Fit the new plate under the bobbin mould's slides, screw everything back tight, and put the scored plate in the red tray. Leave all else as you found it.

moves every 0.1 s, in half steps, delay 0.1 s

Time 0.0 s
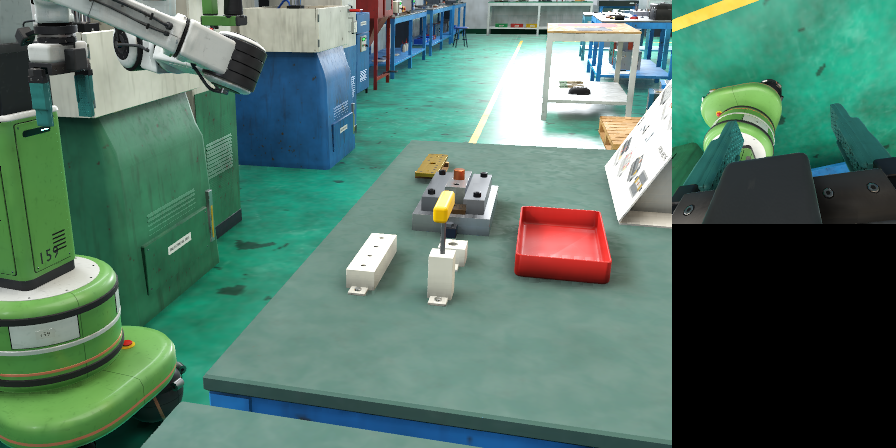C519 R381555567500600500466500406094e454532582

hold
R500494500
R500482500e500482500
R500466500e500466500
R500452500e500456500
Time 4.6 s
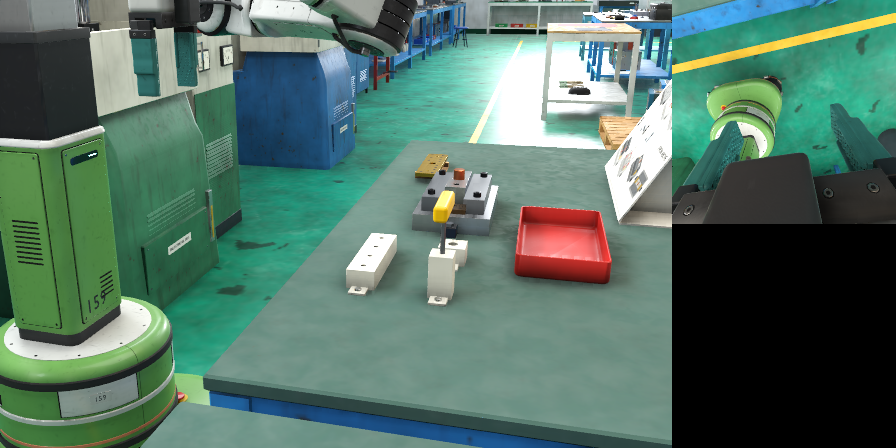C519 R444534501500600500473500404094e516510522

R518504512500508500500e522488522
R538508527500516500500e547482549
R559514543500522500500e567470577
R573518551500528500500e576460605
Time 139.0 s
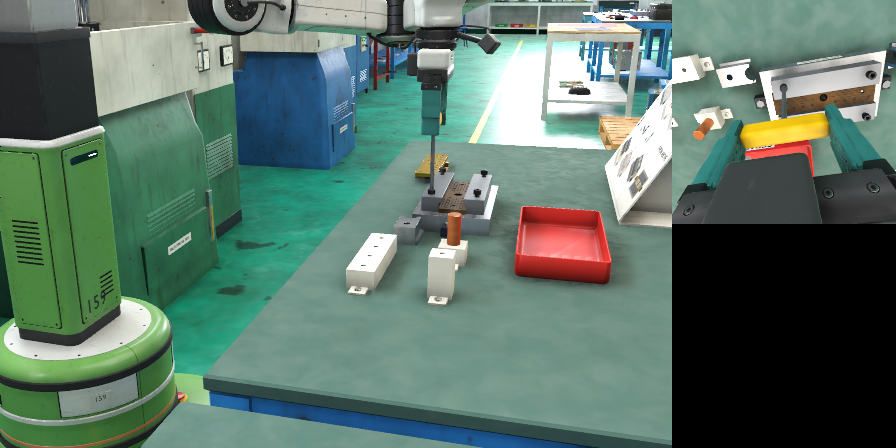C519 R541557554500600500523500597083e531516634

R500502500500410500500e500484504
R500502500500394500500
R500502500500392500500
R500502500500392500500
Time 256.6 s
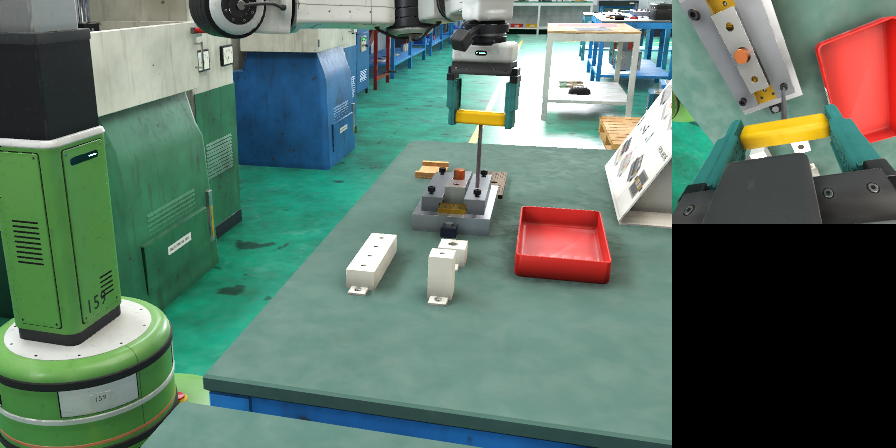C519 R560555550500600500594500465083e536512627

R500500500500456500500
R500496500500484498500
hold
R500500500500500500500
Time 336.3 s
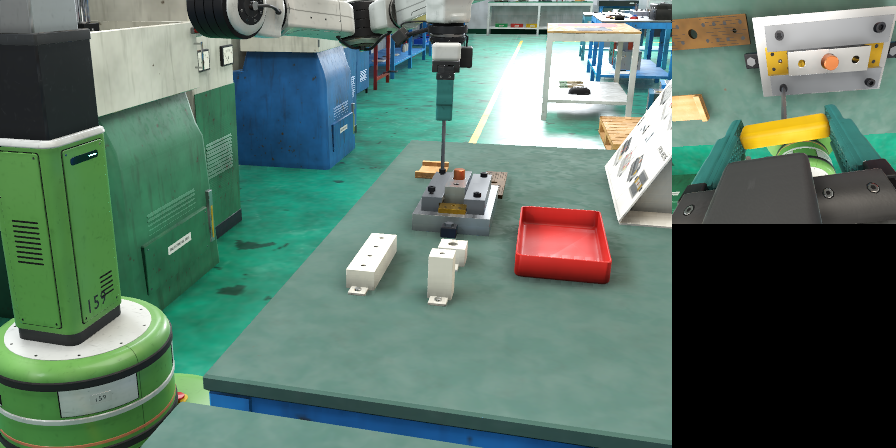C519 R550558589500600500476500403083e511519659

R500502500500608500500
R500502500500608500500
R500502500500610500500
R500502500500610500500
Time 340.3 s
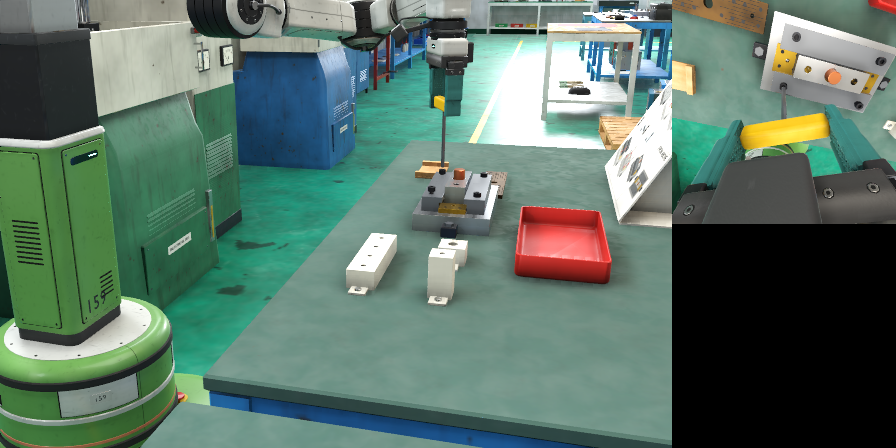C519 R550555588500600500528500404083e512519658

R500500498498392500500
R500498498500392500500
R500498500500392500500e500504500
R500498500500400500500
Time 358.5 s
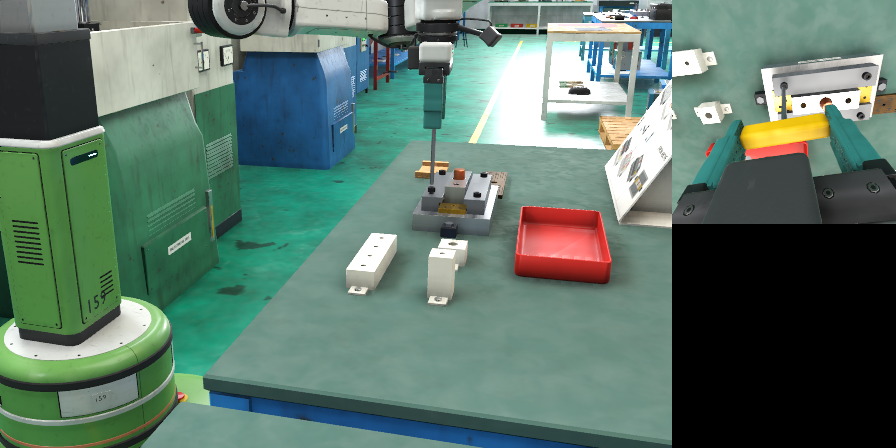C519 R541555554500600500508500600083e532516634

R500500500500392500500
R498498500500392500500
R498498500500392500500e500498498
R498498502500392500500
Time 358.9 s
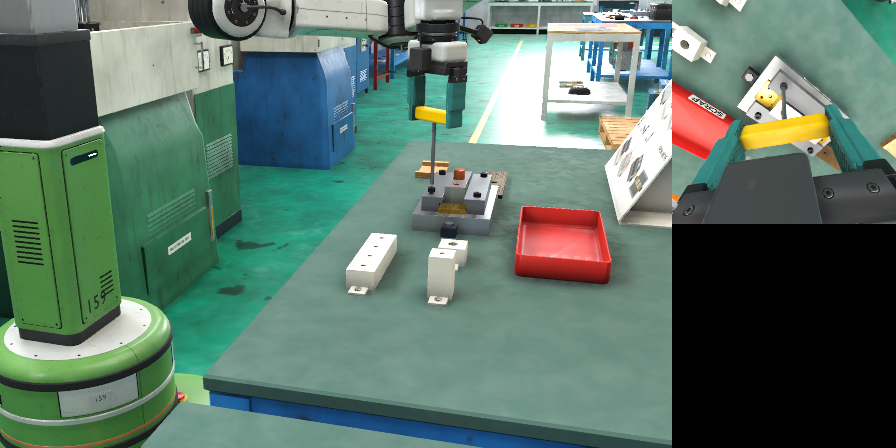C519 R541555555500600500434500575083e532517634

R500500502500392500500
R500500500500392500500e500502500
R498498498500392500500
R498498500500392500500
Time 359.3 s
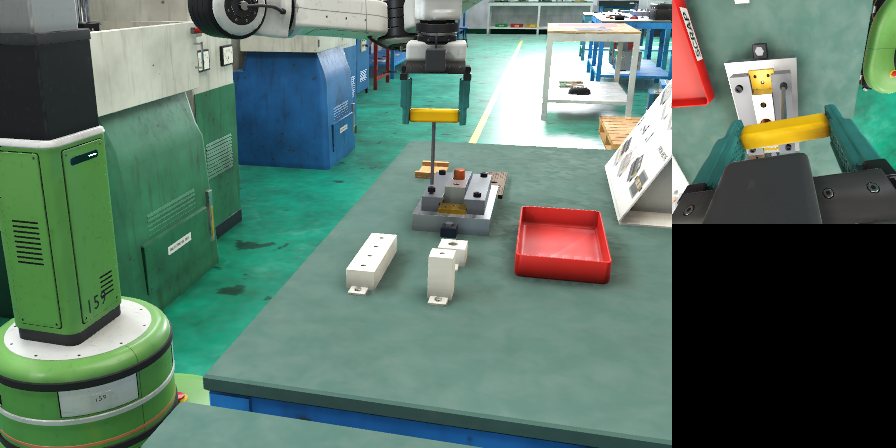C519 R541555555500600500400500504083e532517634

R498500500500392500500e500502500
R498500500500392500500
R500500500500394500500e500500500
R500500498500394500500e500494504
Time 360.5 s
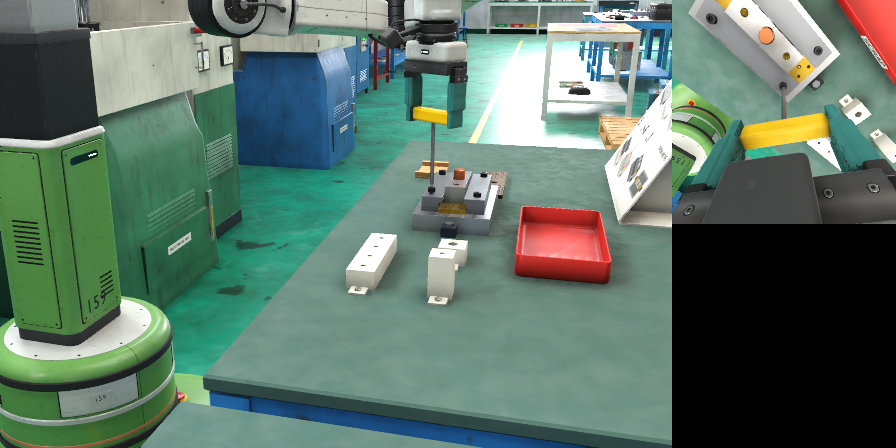C519 R541555554500600500565500424083e532516634

hold
hold
R500500500500500500500
hold
R498504502
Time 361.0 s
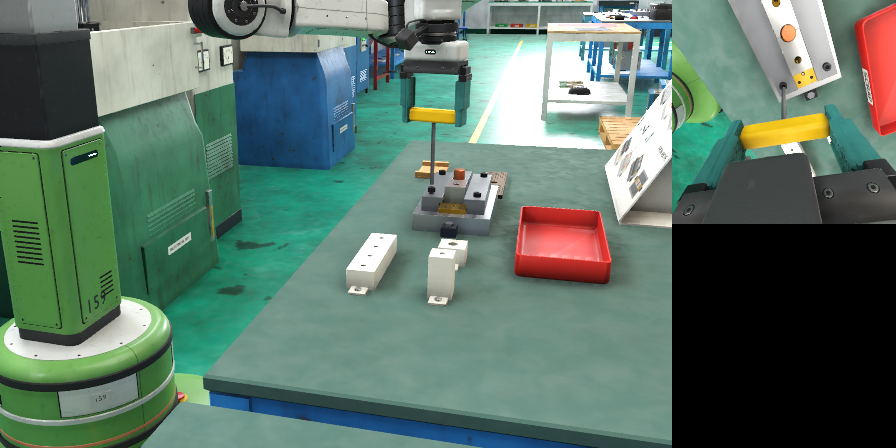C519 R541555554500600500589500454083e532516634

R498510502
R500512502500508500500
R500510500500522500500
R498506500500556500500e498500504
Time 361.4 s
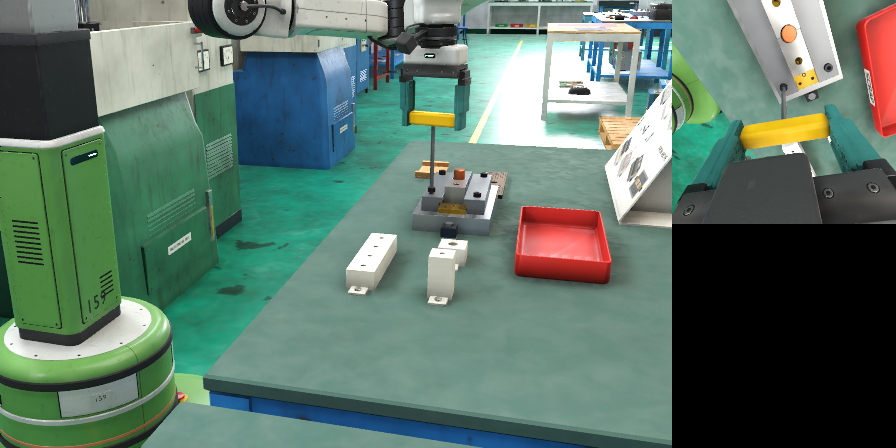C519 R541556554500600500589500453083e532518634

R498502500500588500500
R498502500500604500500e500492500
R498502500500608502500
R500502502500610502500
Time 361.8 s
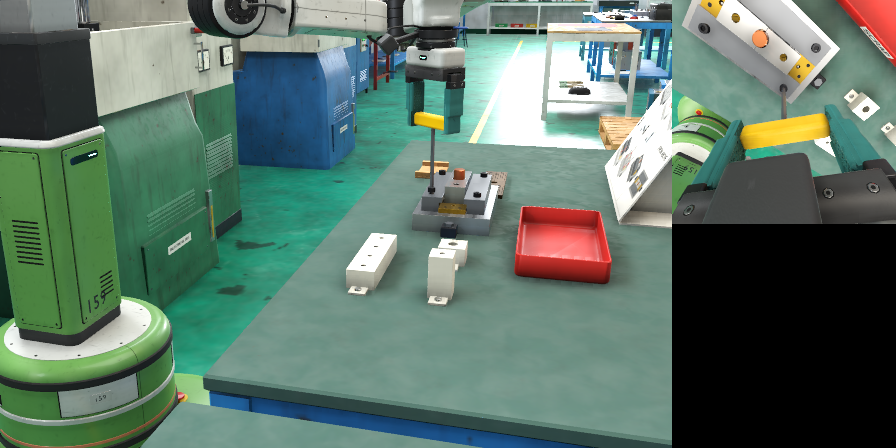C519 R541557554500600500557500418083e532517635

R500502502500610500500e498500502
R498502500500610500500
R498502500502608500500e502494498
R500502500502608500500
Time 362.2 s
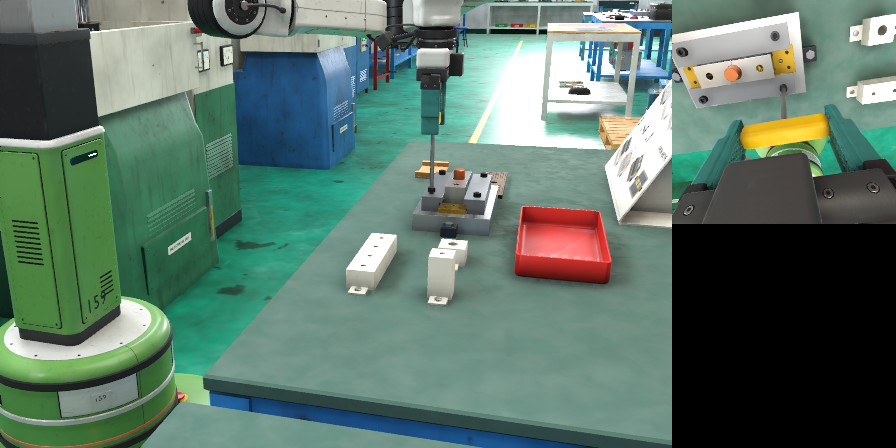C519 R541557555500600499468500405083e531517635

R500502502500610502500
R500502502500610502500
R500502500500608500500
R500502500502608500500
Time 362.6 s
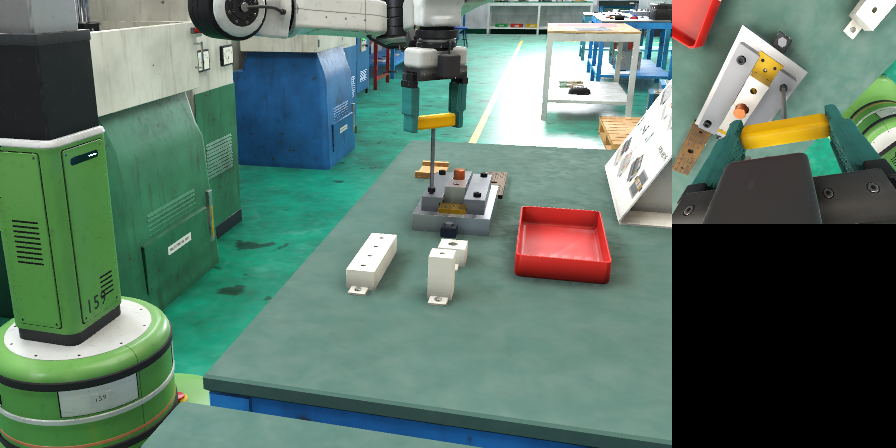C519 R541557555500600500409500458083e531517635

R500502500502610500500
R500502500500610500500e498498504
R500502500500608500500
R500502500500608500500
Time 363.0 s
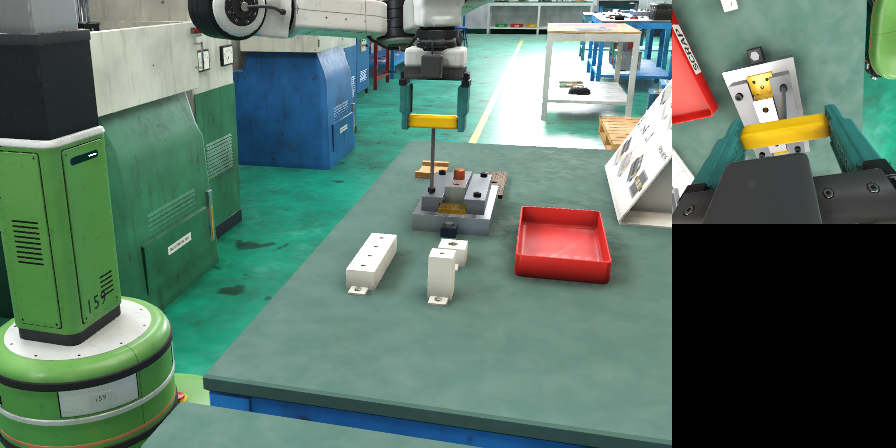C519 R541557555500600500407500537083e531517635

R500502500502610500500e502494498
R500502500502610500500
R500502500500608500500
R500502500500608502500
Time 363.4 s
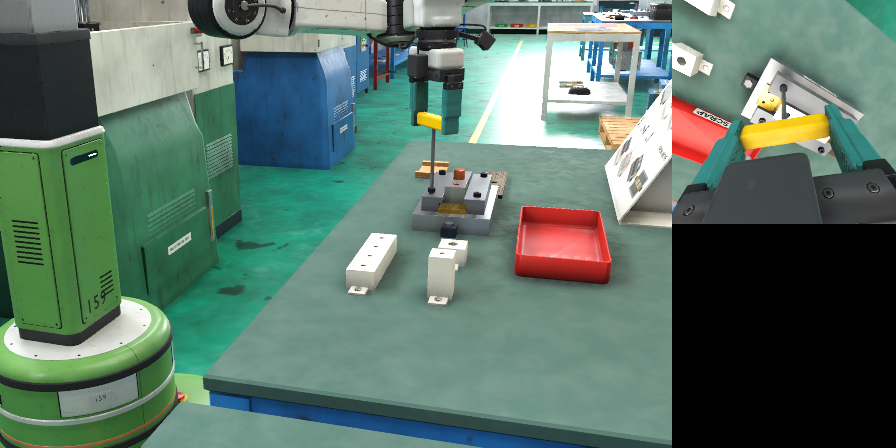C519 R541557555500600500463500593083e531516635

R500502498502610500500
R498502498502610500500
R500502500500608500500
R500502500500608502500
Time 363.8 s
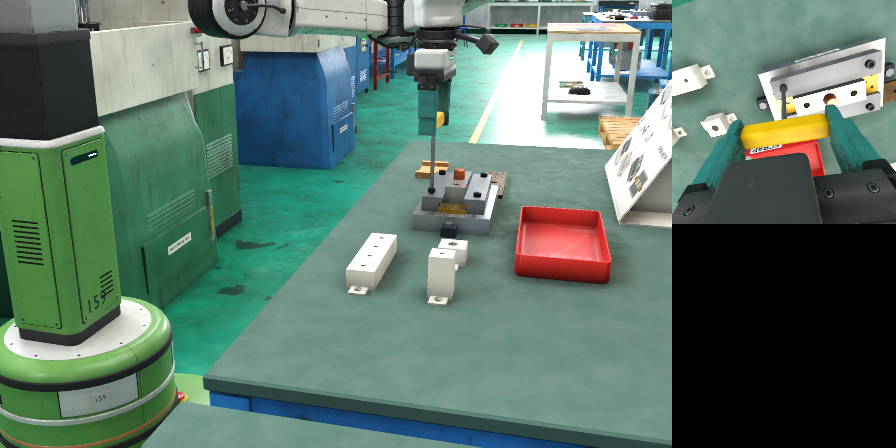C519 R541557554501600500543499590083e532517634

R500500500500600502500
R498492500500552500500
R498482500500492500500
R500482500500440500500
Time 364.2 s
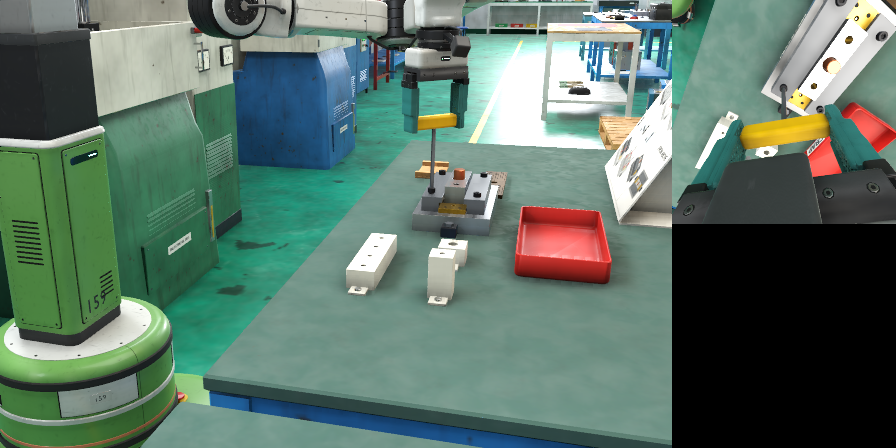C519 R541557554500600500588500547083e532517634

R500494500500408500500e500492502
R500500500500396500500
R500498502500394500500
R500500502500392500500e500500500
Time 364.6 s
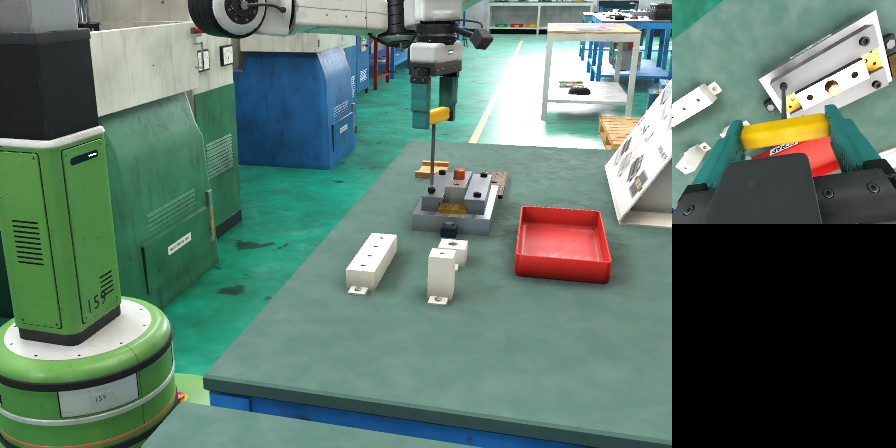C519 R541555554500600500547500588083e532516634

R500498500500392500500
R500498500500392500500
R500498500500392500500e500500500
R498500500500392500500
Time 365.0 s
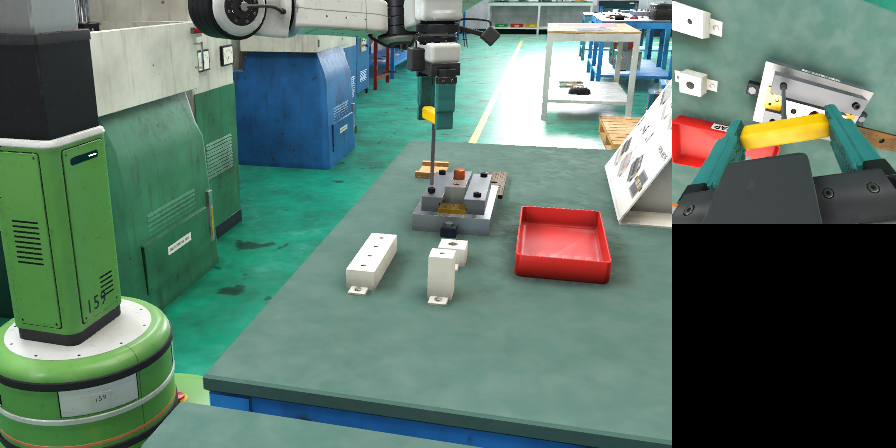C519 R541555555500600500478500598083e532517634

R498500500500392500500e500496500
R498500500500394500500
R498498502500394500500
R498498500500392500500
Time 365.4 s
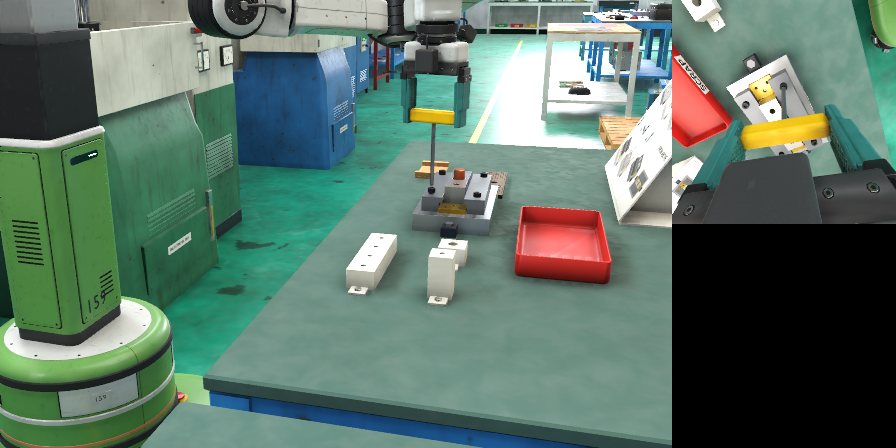C519 R541555555500600500410500543083e532516634

R500498500500392500500e500498502
R500500500500392500500
R498500500500392500500
R498500498500392500500
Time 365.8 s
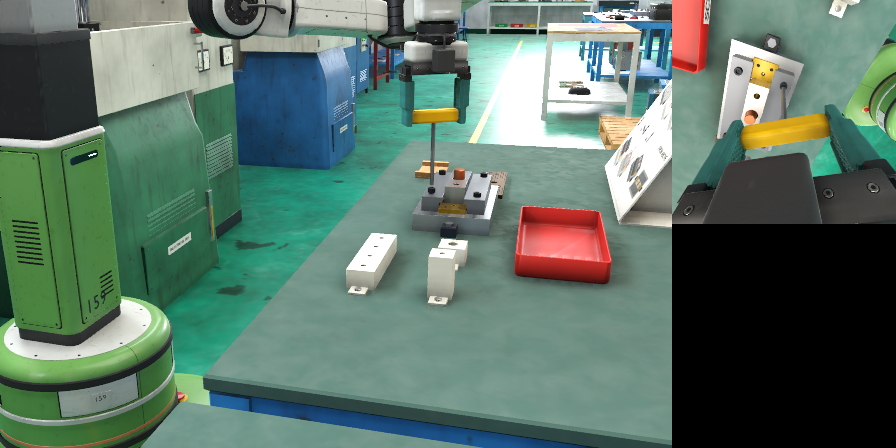C519 R541555555500600500403500475083e532517634

R500498500500392500500e500500500
R500498500500392500500e500484504
R500498500500392500500e500482504
R500500498498392500500
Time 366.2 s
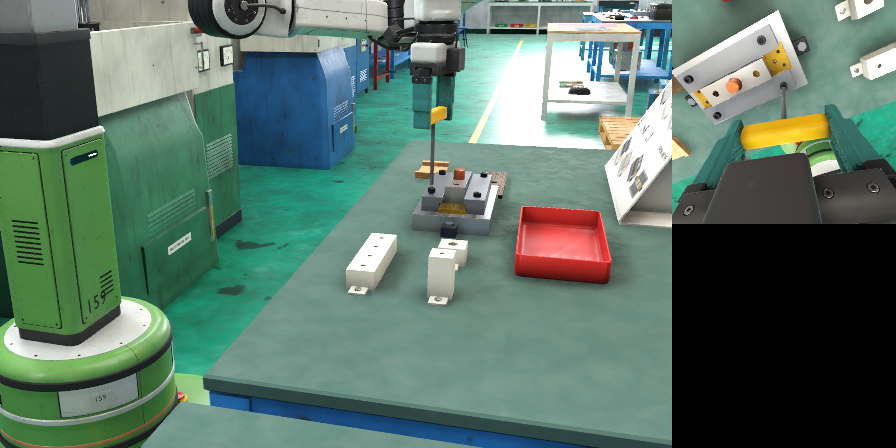C519 R541555555500600500452500412083e532517634

R498500498498392500500e498500504
R498500500500392500500
R500498500500392500500
R500500498500392500500e502498498
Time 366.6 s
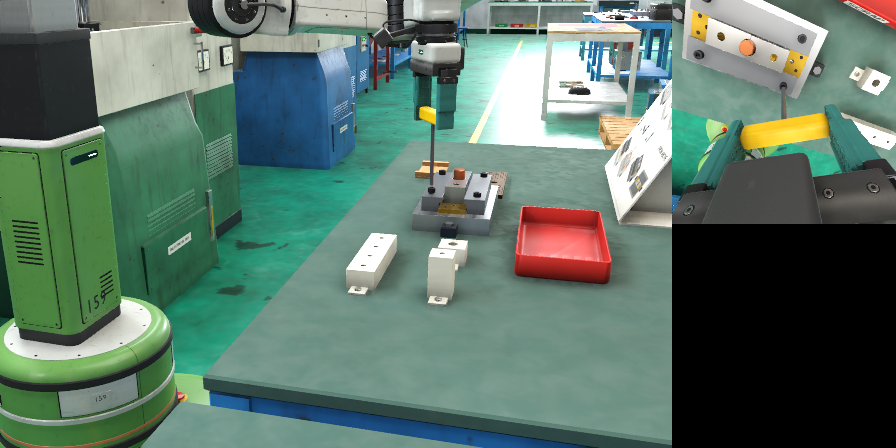C519 R541555555500600500539500408083e532516634

R500498498500400500500
R500498500500438500500
R500498500500478500500
R500500500500496500500
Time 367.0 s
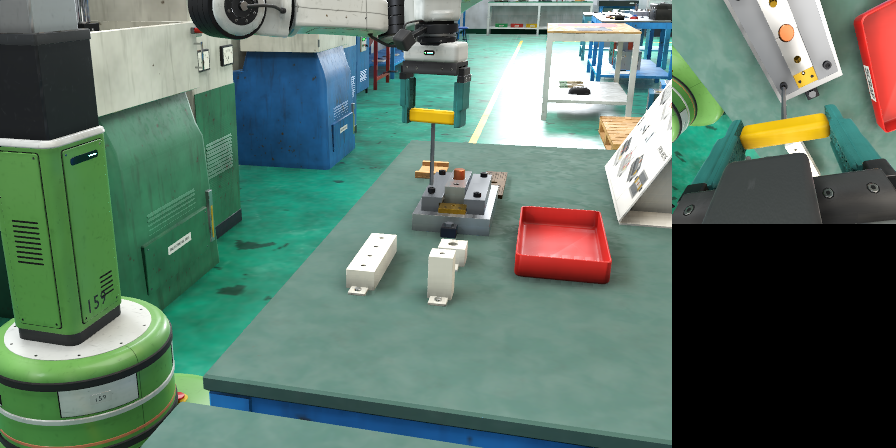C519 R541555554500600500587500450083e532516634

hold
hold
R500504500
R500508500
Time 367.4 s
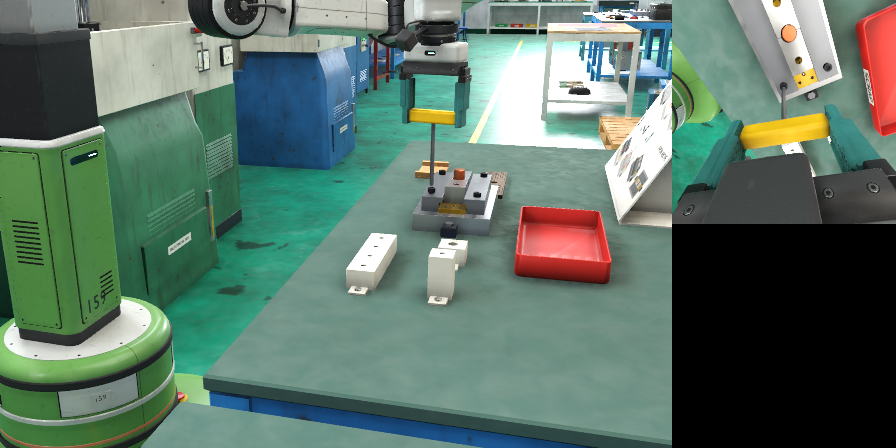C519 R541555554500600500589500454083e532516634

R500510500500508500500
R500510500500522500500
R498508500500556500500
R498502500500588500500e498500506
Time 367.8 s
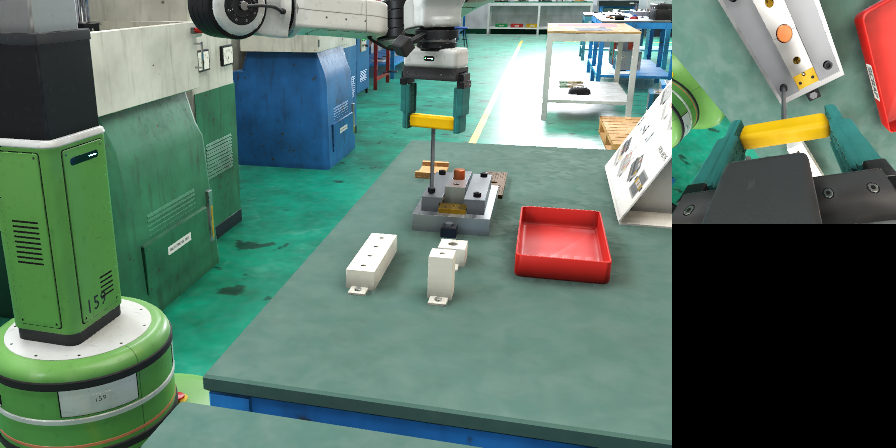C519 R541558554500600500582500443083e532518634

R500502500500604500500
R500502500500610500500e500492502
R500502500500610500500
R500502502500608500500
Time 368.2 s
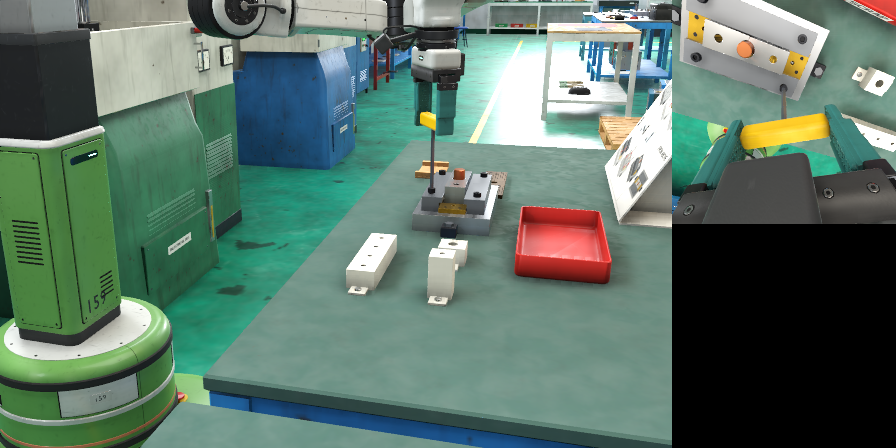C519 R541558554500600500518500402083e532517634

R500502500500608500500e498500504
R500502500500610500500
R500502500500610500500
R500502500500608500500
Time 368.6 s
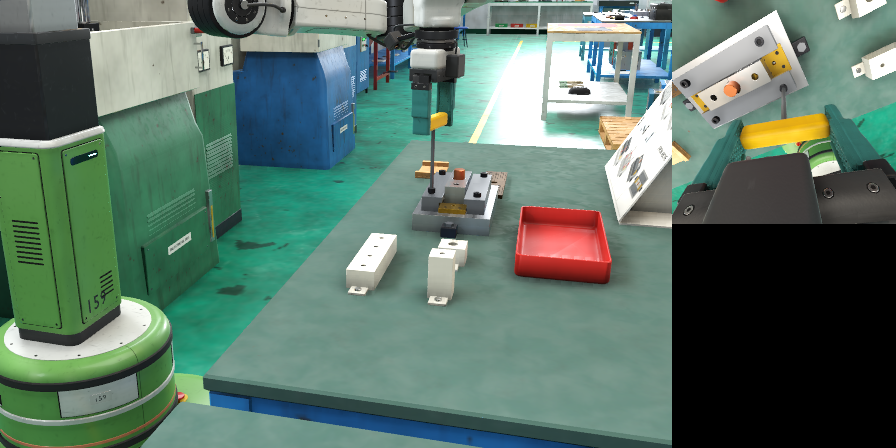C519 R541558555500600500441500419083e531516635

R500502500500608500500
R500502500500610500500
R500502500500610500500
R500502500500608500500
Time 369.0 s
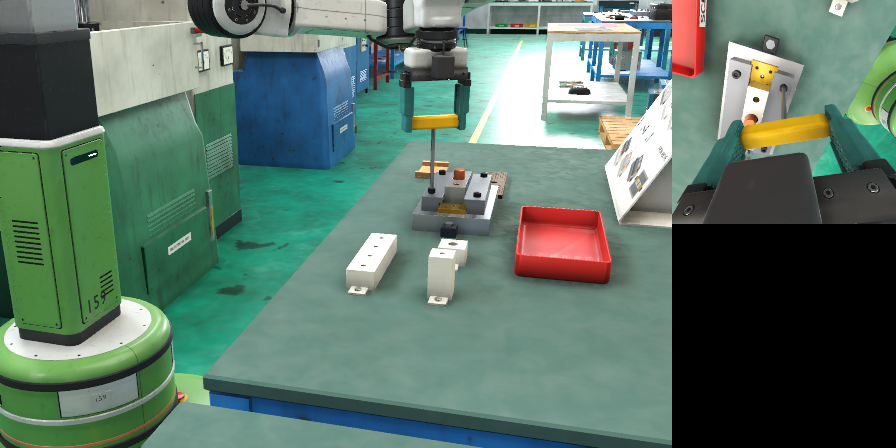C519 R541558555500600500401500487083e531517635

R500502500500608500500e500496500
R500502500500610500500
R500502500500610500500
R500502500500608500500e500496500
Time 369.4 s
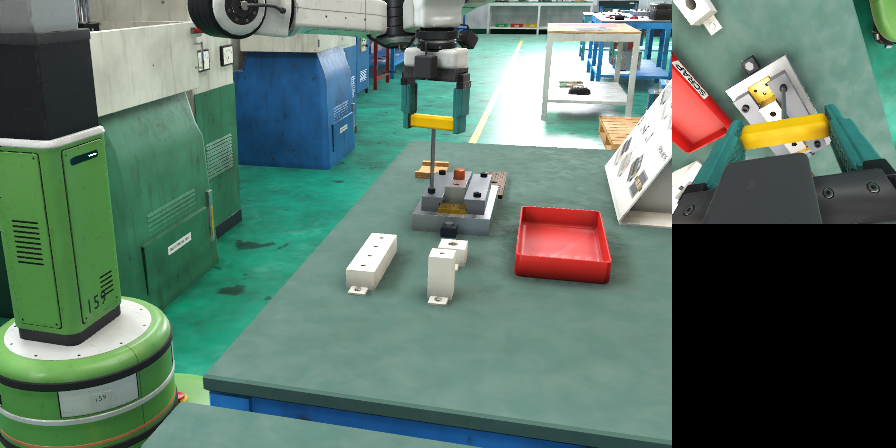C519 R541558555500600500423500564083e531517635

R500502498500608500500
R500502498500608500500
R500502498500610500500
R500502500500610500500
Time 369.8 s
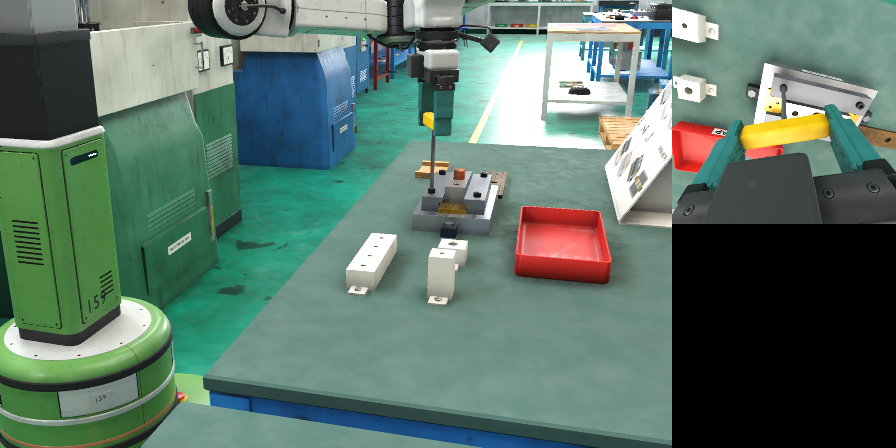C519 R541558555500600500483500598083e532516635

R500502498500608500500
R500502498500608500500
R500502498500610500500
R500500500500600500500
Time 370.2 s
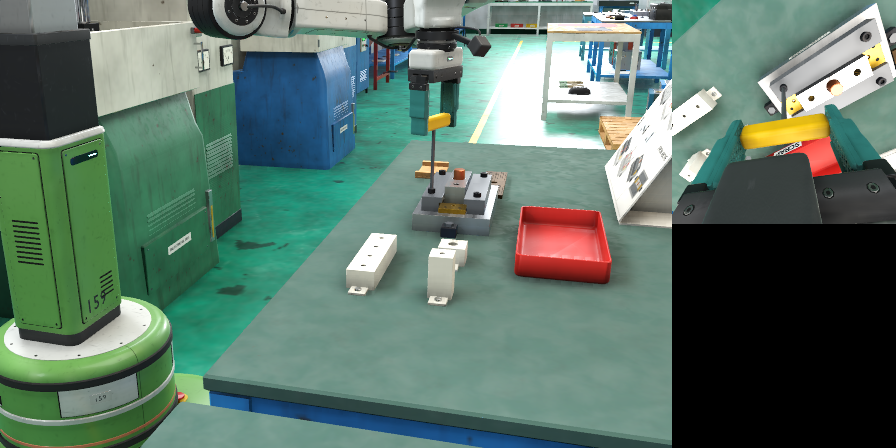C519 R541558554500600500560500580083e532517634

R500492500500550500500
R500482500500492500500
R500482500500442500500
R500494500500408500500e500494502
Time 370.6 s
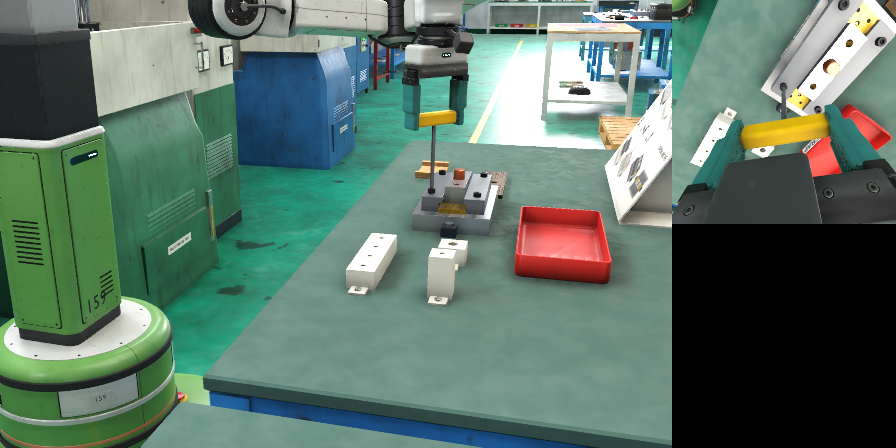C519 R541556554500600500582500557083e532517634

R500500500500394500500
R500498502500394500500e500496500
R500498502500394500500
R500498502500392500500
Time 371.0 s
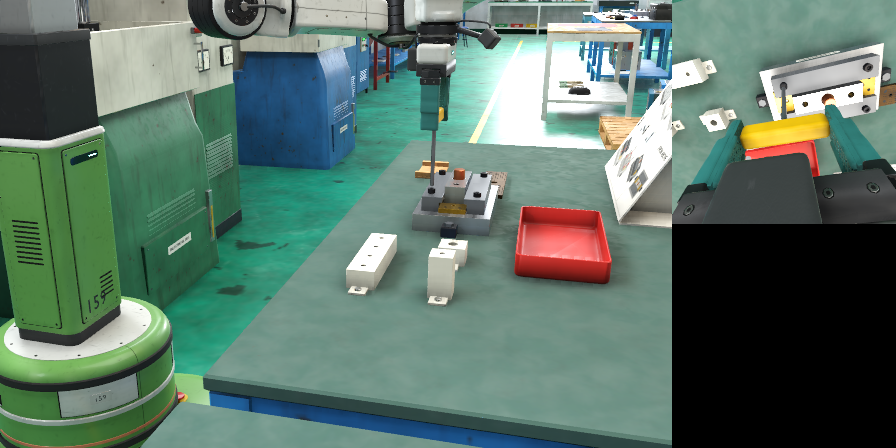C519 R541555555500600500519500598083e532516634

R500500500500392500500e500498498
R498500500500392500500
R498498500500392500500
R498500500500392500500e500502500
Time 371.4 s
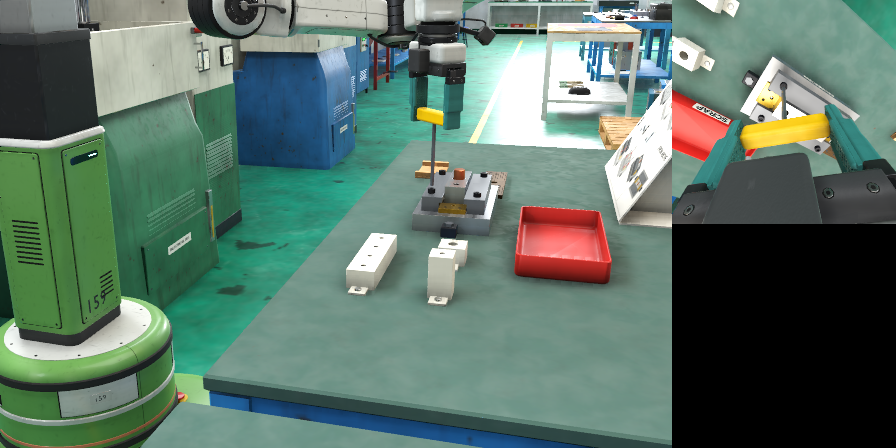C519 R541555555500600500442500581083e532516634

R500500500500392500500
R498498502500392500500
R498498500500392500500e500502500
R498500500500392500500
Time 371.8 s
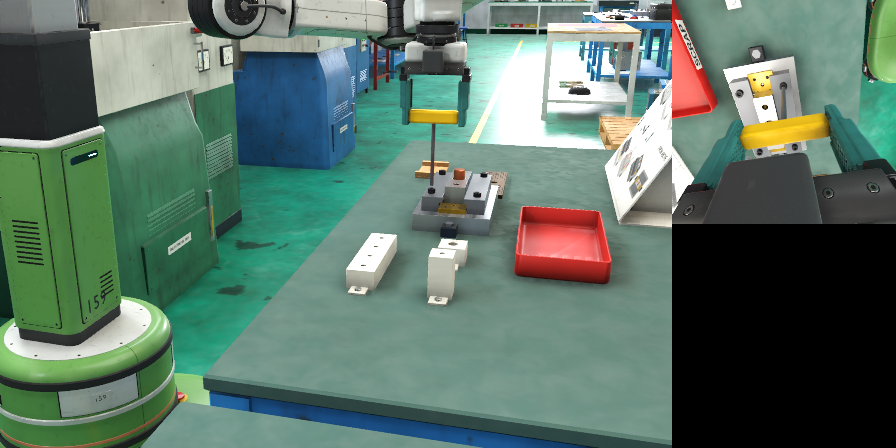C519 R541555555500600500403500524083e532517634

R500500500500392500500e500500500
R500500498500392500500
R498498498500392500500
R498498500500394500500e500494502
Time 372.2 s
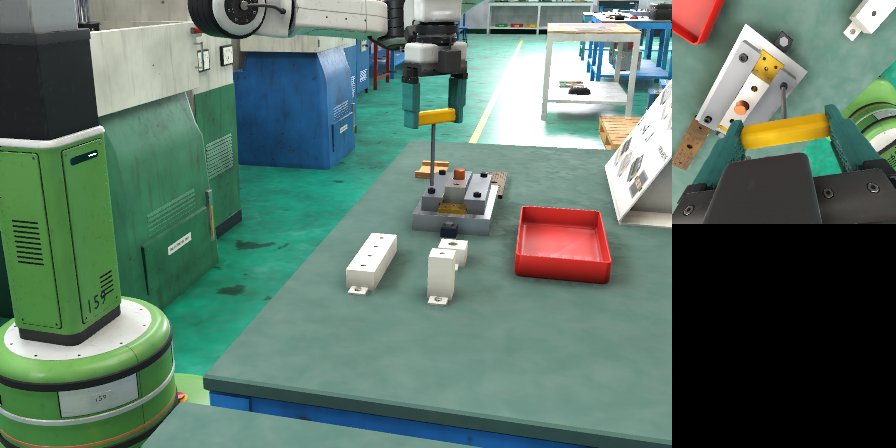C519 R541556555500600500421500438083e532518634

R500498500500394500500e500482504
R500498500500392500500e500486504
R498500498498392500500
R498500500500392500500e500500500
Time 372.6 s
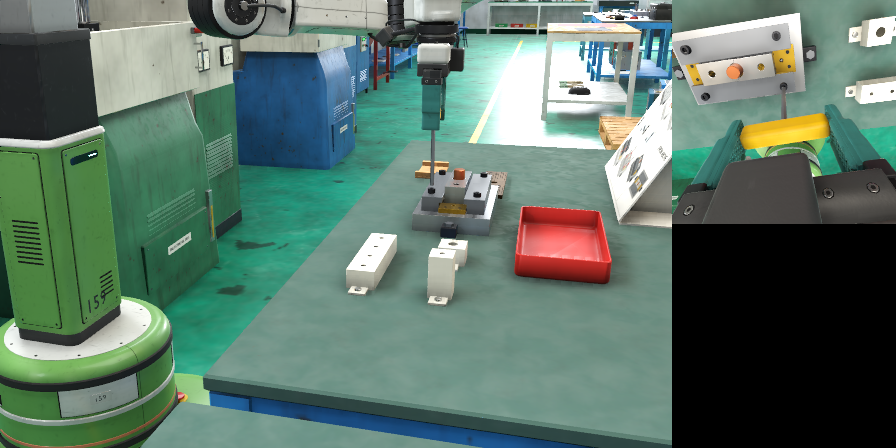C519 R541555555500600500480500402083e532516634

R500498500500392500500
R500498498500392500500
R500500498500392500500e500504502
R500500498500400500500
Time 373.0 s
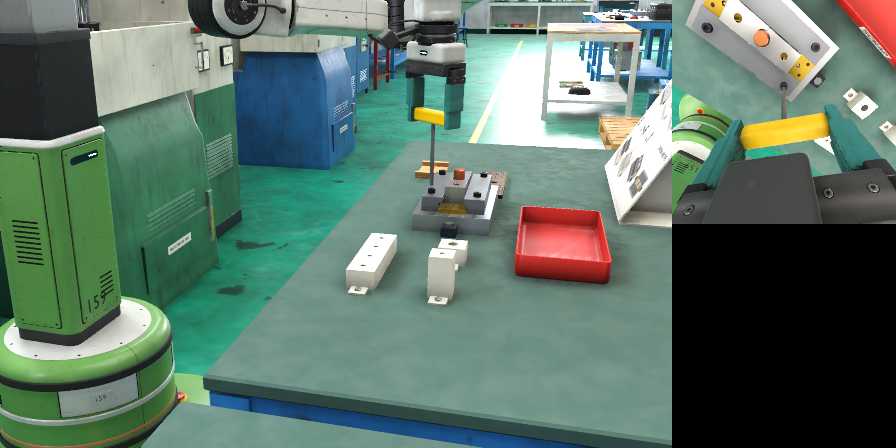C519 R541555554500600500565500424083e532517634

R500500500500436500500
R500500500
hold
hold
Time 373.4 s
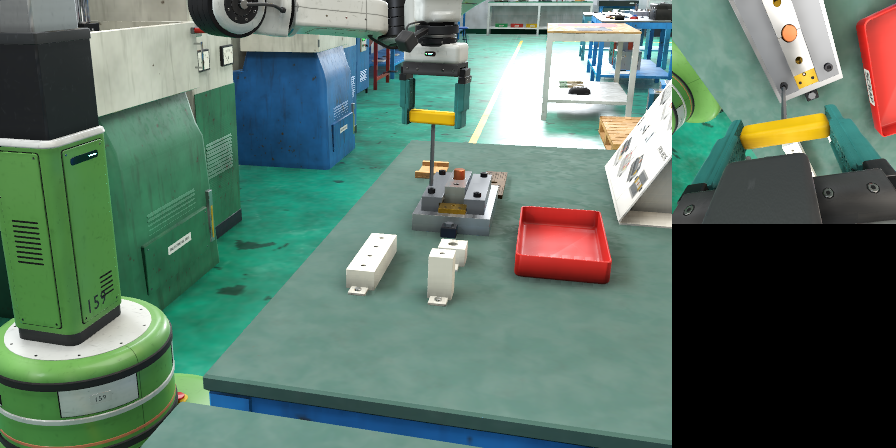C519 R541556554500600500589500454083e532517634

R502502500
R502508500
R500512500500506500500
R498512500500520500500e498502506
R500506500500556500500e500496502
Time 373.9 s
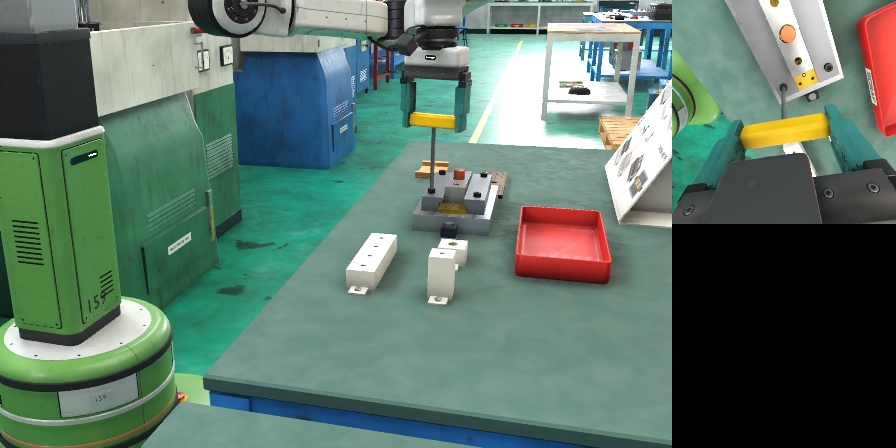C519 R541557554500600500587500450083e532518634

R500502500500590500500
R500502500500606500500e500496502
R500502500500608498500
R500502500500608498500
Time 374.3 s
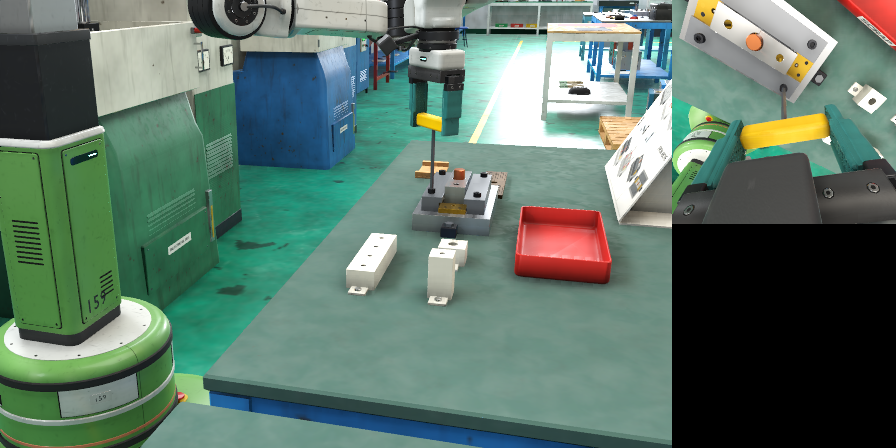C519 R541558554500600500538500408083e532517634

R500502500500610500500e498498506
R500502500500610500500
R500502500500608500500
R500502500500608500500e500496502
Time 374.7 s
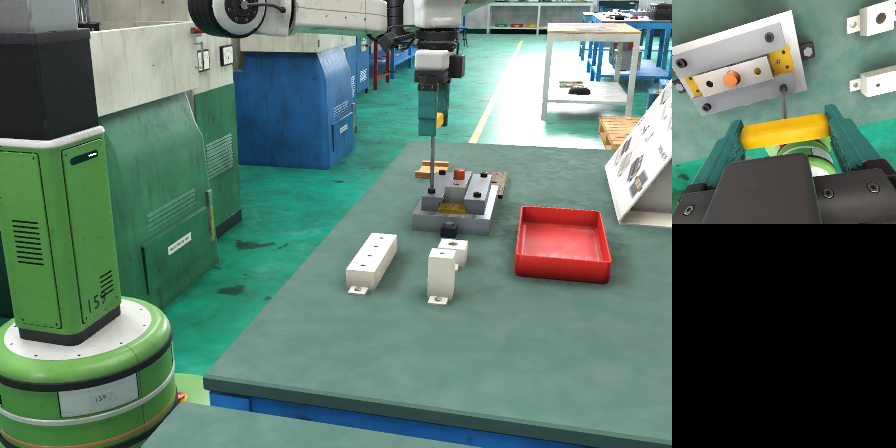C519 R541558555500600500459500409083e532517635

R502502500500610500500e500508500
R502502500500610500500
R500502500500608500500
R500502500498608498500
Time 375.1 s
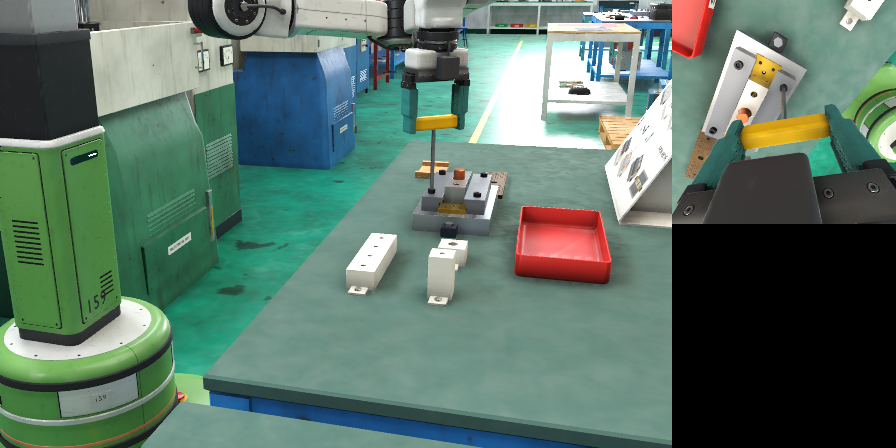C519 R541558555499600500409500458083e532517634

R502502500498610500500e498496504
R502502500500610500500
R500502500500608498500
R500502500500608498500e500494500
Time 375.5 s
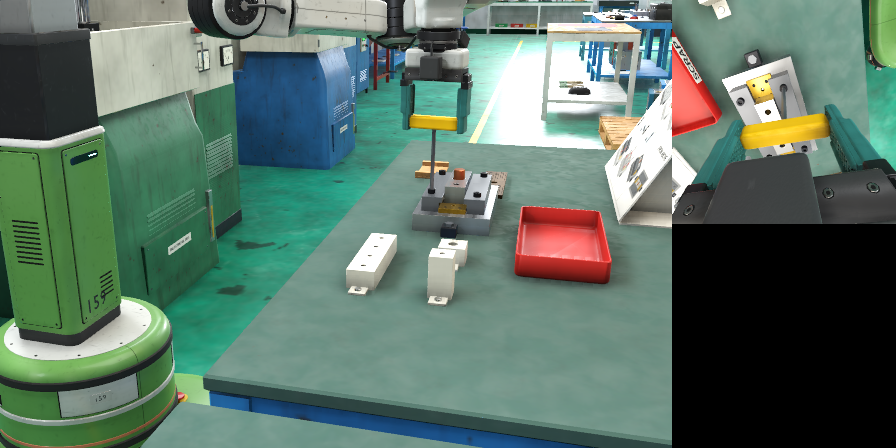C519 R541558555500600500411500546083e531517635

R502502498500608500500
R502502498500610500500
R500502498500610500500
R500502500500608498500
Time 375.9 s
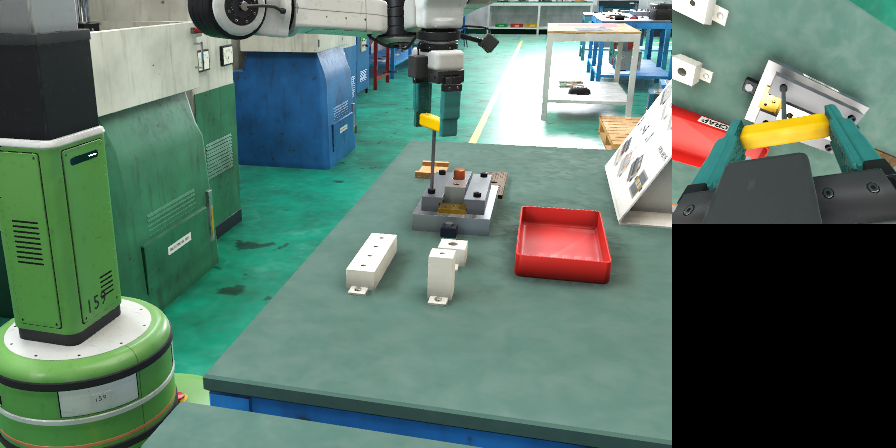C519 R541558555499600500473500596083e532516634

R500502500500608500500
R500502500500610500500
R500502498500610500500
R500502498500608500500
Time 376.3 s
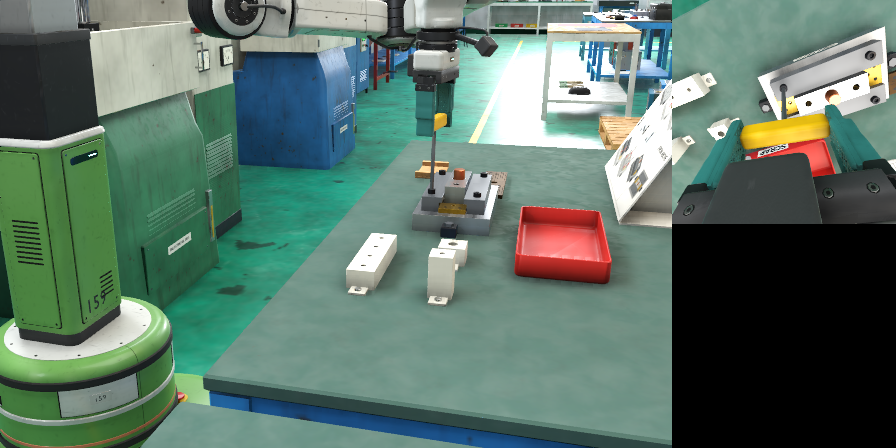C519 R541558554500600500552500586083e532517634

R500500498500598500500e500496502
R500490500
R500482500500494498500e502502496
R500484500500440498500e502508496
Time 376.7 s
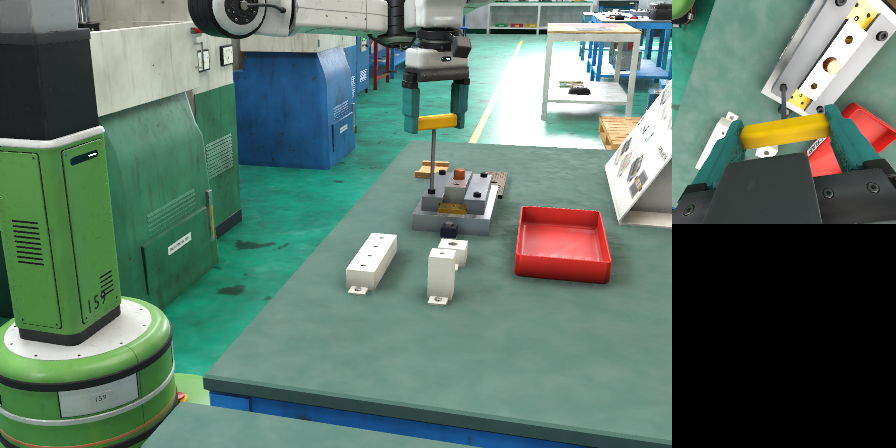C519 R541558554500600500588500548083e532516634

R500494500500408500500e500492504
R500498500500396500500
R500498502500392500500e500494500
R500500502500392500500
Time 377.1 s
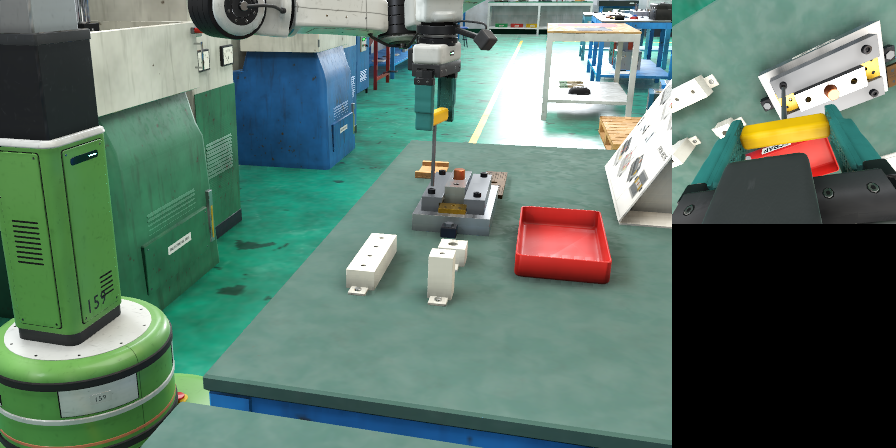C519 R542556554500600500547500588083e532516634

R500498502500392500500
R500498500500392500500e500500500
R498500500500394500500
R498500502500394500500
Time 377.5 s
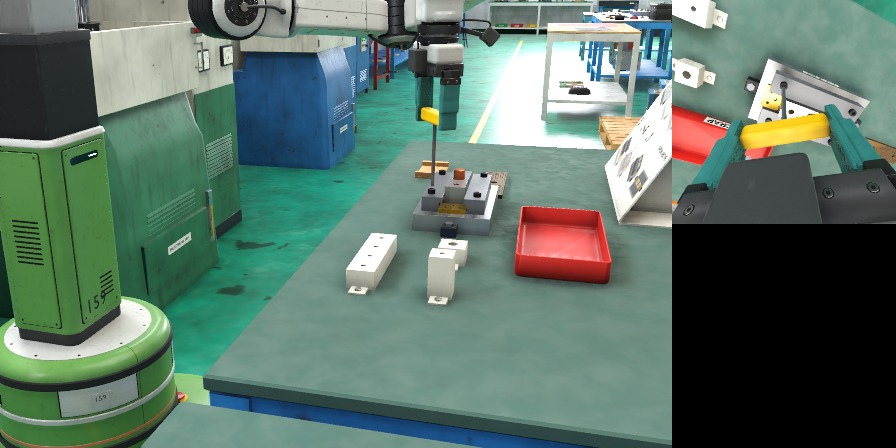C519 R542556555500600500468500595083e532516634

R498500502500392500500e498502504
R500498500500392500500
R500498500500392500500
R498500500500392500500e500500500
